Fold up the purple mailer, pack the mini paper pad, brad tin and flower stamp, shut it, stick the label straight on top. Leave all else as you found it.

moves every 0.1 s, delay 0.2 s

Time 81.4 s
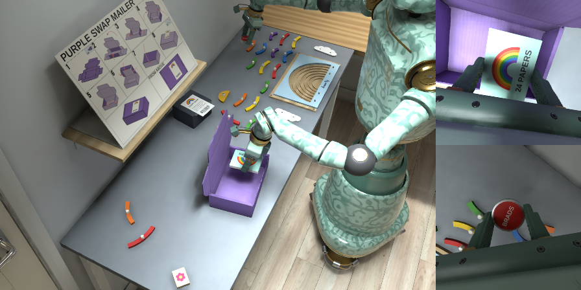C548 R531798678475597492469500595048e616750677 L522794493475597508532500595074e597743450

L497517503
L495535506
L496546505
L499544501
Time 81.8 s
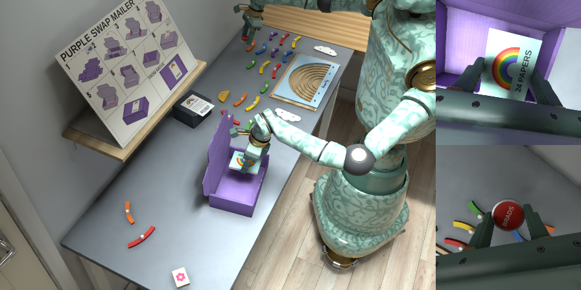C548 R531798678475597492469500595048e616750677 L521796494476597509532500595074e596744452

L501536500
L501526499
L501515500
L501506500500501500513
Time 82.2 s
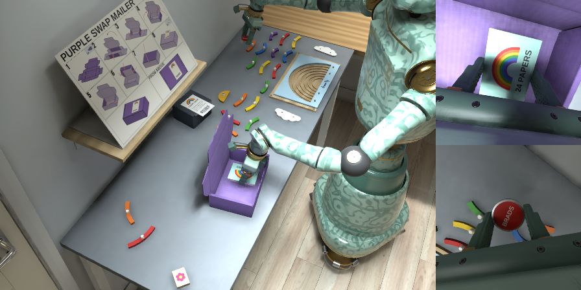C548 R531798678475597492469500595048e616750677 L520816495476597509532499595074e597752457

hold
L501501500499500500500
hold
hold
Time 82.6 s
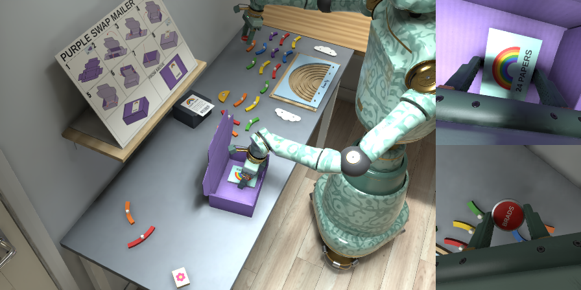C548 R531798678475597492469500595048e616750677 L520818495475597509533499595087e597754458

hold
R500488493 L500479500
R501476487 L501457499
R502470484 L503443498
R502472484 L509445498
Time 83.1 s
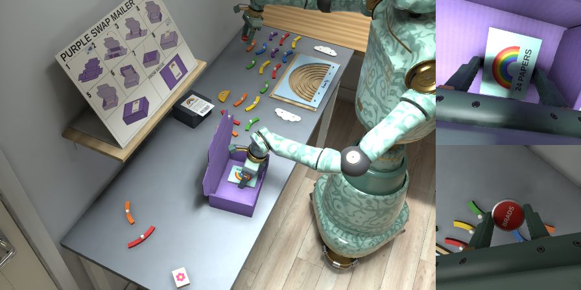C548 R531797677475597492469500595048e616749677 L520816495476597508532500595087e597753457

R501482491 L515457499
R500494497 L520470500
L523475501
L523477501
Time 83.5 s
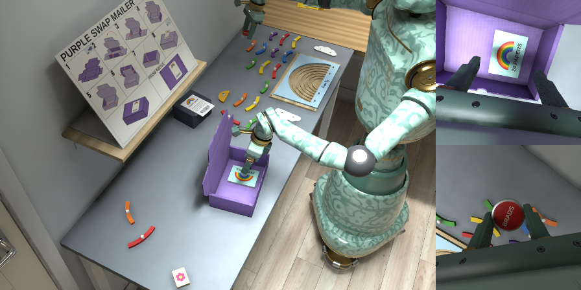C548 R531786672475597492469500595048e615746679 L523795495475596508532501595087e597744450

L515485500
L506494500
hold
hold
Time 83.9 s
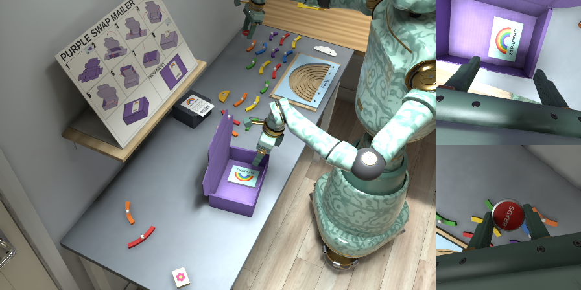C548 R531786672475597492469500595048e615746678 L531786495475596508532501595087e601740444

hold
B500504499
B501511496
B502519492
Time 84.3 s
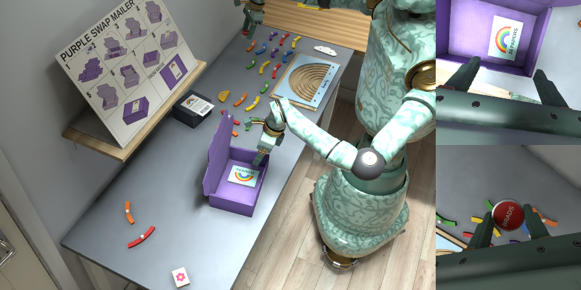C548 R531786672475597492469500595048e615746678 L532786495475597508532500595087e601740444

B502527488
B503535485
B504542482
B505548479
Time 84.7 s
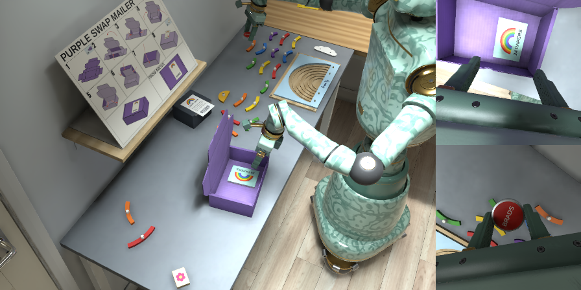C548 R533786667475597492471500596048e617746672 L530786491476597508534501594087e598740438

B505553477
B506559475
B506563473
B507566472
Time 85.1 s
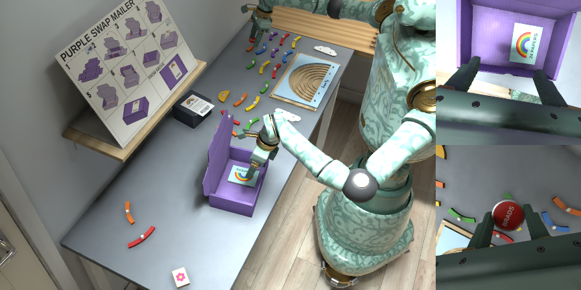C548 R537786657475597494476500597048e623746655 L526786481476597510539501592087e590740423

B507567471
B507569471
B507570470
B507568471
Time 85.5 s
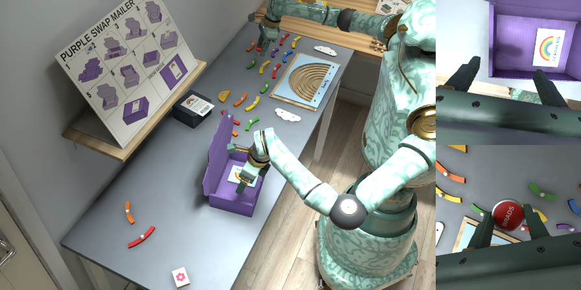C548 R544786640474597496484500599048e629746632 L518786465477597511546500589087e577740403

B507568471
B507564473
B506560474
B505556476
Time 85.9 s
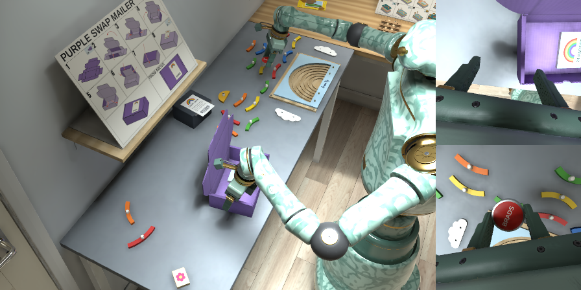C548 R550786619474597498493500600048e633746606 L507786448478597514555500584087e561740382

B505550479
B505544482
B504538484
B502530487
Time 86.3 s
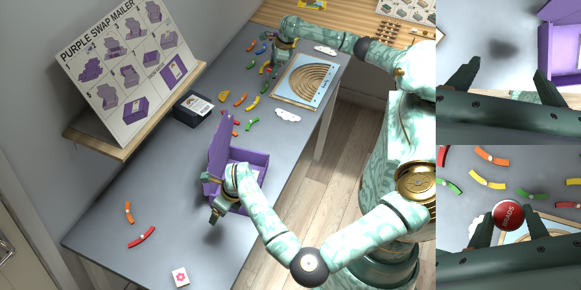C548 R552786604474597500500500600048e635746584 L498786436479597515560500580087e547740366

B502522490
B501514494
hold
hold
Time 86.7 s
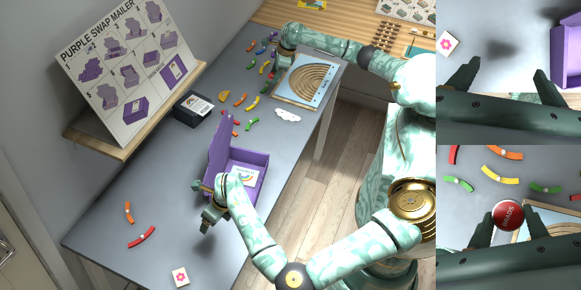C548 R554786595474597501504500600048e635746572 L493786429480597516564500577087e539740358

hold
hold
hold
R496501479500503500500 L495503492500493500500
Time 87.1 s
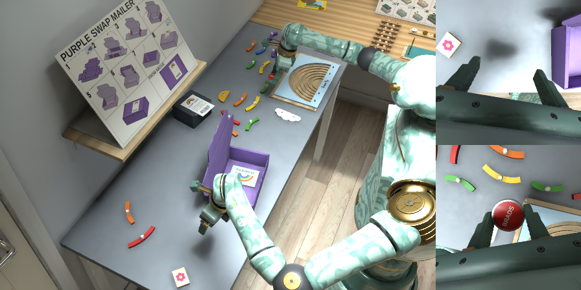C548 R554786594474597501505500600048e635746571 L492786429480597516564500577087e538740357

R492504459500506500500 L491506485500485500494
R490505450500508500500 L488508481500482500500
R490505449500508500500 L487508480500481500500
R490505450500507500500 L488507481500481500500
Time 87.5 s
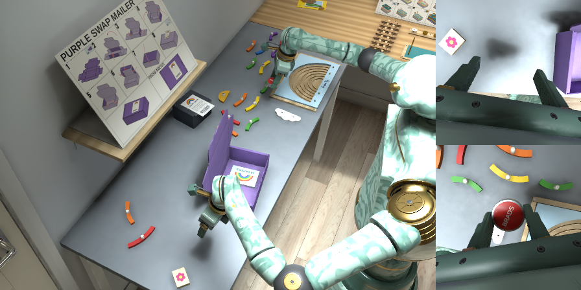C548 R552787586474597503509500600048e635747570 L490787426479597514556500583085e539740356

R490505450499507500500 L489507482500482501500
R490504450499507500500 L488507482500482501500
R490504449500507500500e480513488 L488508482501482500500
R490505451500508500500e477514485 L488508482500482500500
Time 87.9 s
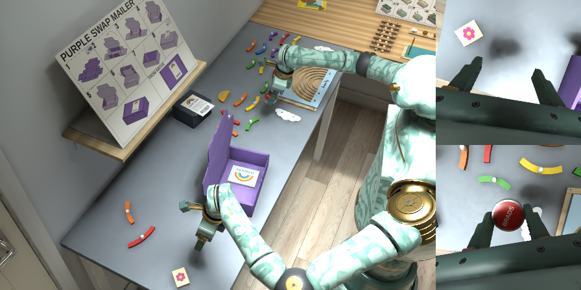C548 R547790565475597506520500598048e632750568 L485791418475597508531501595081e539741354

R490504454500507500500 L488507482500482500500
R494502471500504500500 L488507482500482500500
L489507482500482501500
L489507482500482501500
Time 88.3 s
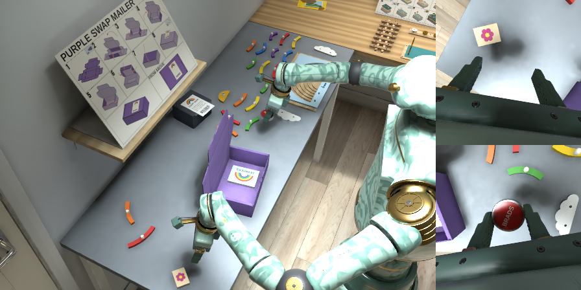C548 R543792545476597509531499595048e622755562 L479794410475597501505500600081e540741354

R501499501 L489507482500482500500
L489507483500483500500
L490506485500486500500
R500500500 L495503491500492500500
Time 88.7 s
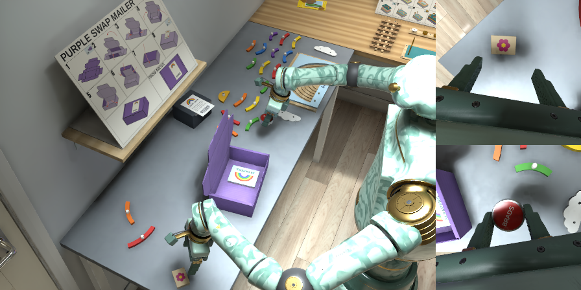C548 R542792542476597509532500595048e621756562 L474797403475597495478500598081e539741355

L499500497500497501500
hold
hold
L500500500
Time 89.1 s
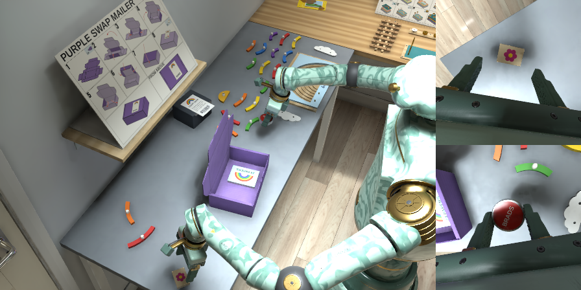C548 R542792542476597509532500595048e621756561 L471799399476597491465500594081e539742356

hold
R501499500
R502499500
hold
R501500500
hold
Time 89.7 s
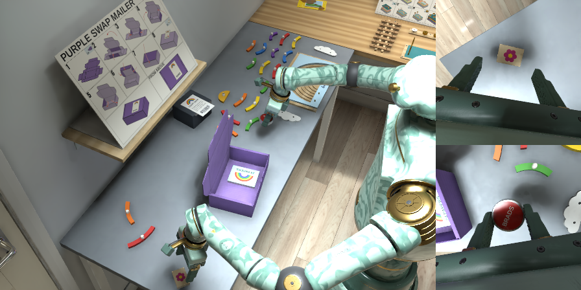C548 R542792542476597509532499595048e621756562 L471799399475597491465500594081e539742356

hold
L495520500
L490540500
L491545500
L494538499
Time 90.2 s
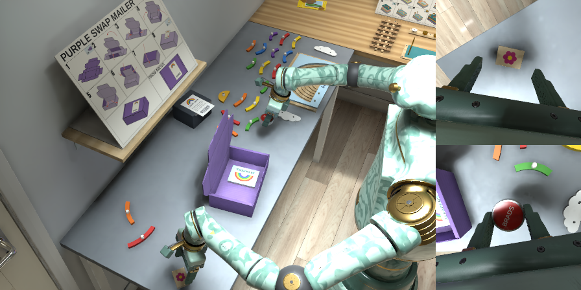C548 R542792542476597509532499595048e621756562 L470805399476597491465500594081e539743357

L498525499
L500513500500500500500
L500504500
hold
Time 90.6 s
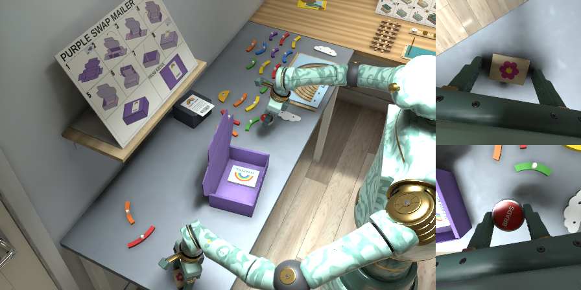C548 R542792542476597509532500595048e621756562 L467818399476597491465500594081e539749364

hold
L500502500500500500460
L500502500499500500460
L500502500500500500460
L500502499500500500490
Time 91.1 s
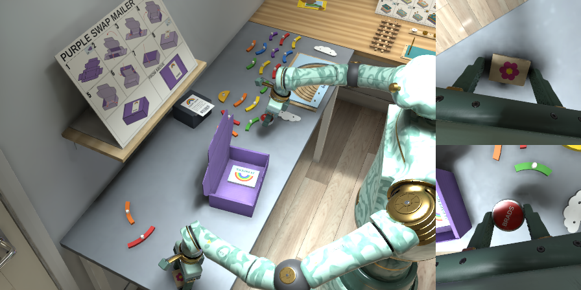C548 R542792542476597509532500595048e621756562 L467819399476597491465500594058e539750365

L500502499500500500490
L500502499500500500490
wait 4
R494500479 L502482500
R488501458 L503462500
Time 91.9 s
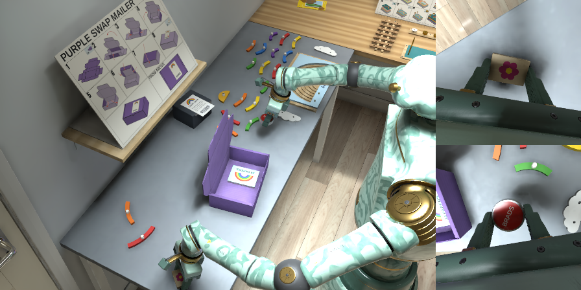C548 R542792542476597509532500595048e621756562 L467819399476597491465500594054e539750365

R485500447 L505449501
R486500447 L507451502e496479486
R486501448 L506467503
R486501448e470507469 L503487501
